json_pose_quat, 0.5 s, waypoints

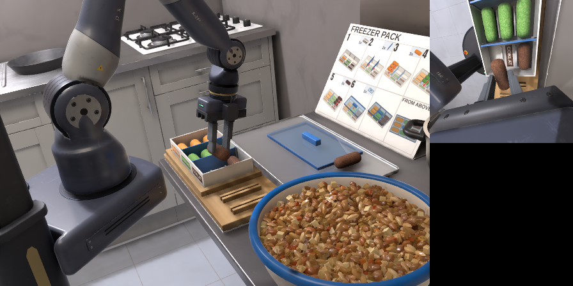R 322 -134 882, -19 12 -97, 89 -39 -22, 29. Base. Camera -454 -709 1347, 72 55 -43, 54 -83 -14
{"arm": {"position": [0.322, -0.134, 0.882], "rotation": [0.102, -0.832, -0.543, 0.050], "gripper": 0.029}, "base": [0.000, 0.000, 0.000]}

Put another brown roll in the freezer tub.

{"arm": {"position": [0.308, -0.101, 0.871], "rotation": [0.115, -0.873, -0.471, 0.063], "gripper": 0.020}}
